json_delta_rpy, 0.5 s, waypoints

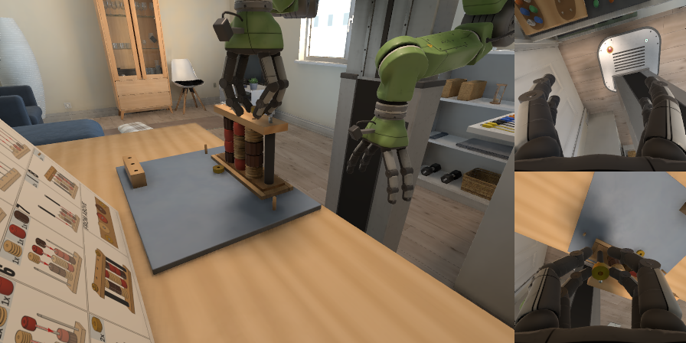R 414 105 989, 0 0 -100, 47 -88 0, 21, tips 19 -18 146, 18 18 146, -18 20 147, -18 -20 147. L 142 197 808, 0 0 -100, -26 -97 0, 126, tips 18 74 147, 18 -74 147, -18 -74 147, -18 74 147. Base. Camera 665 528 1095, -47 -77 -43, -85 52 0

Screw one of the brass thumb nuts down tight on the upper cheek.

{"right": {"position": {"x": -15.5, "y": 26.2, "z": -8.3}, "rotation": {"roll": 0.3, "pitch": 0.1, "yaw": 25.0}, "thumb": {"thumb_x": 0.0, "thumb_y": -0.4, "thumb_z": -0.2}, "index": {"index_x": 0.0, "index_y": 0.3, "index_z": 0.1}, "middle": {"middle_x": 0.0, "middle_y": -11.0, "middle_z": -4.0}, "ring": {"ring_x": 0.0, "ring_y": 11.2, "ring_z": -4.1}}, "left": {"position": {"x": -0.1, "y": 0.0, "z": 0.0}}}
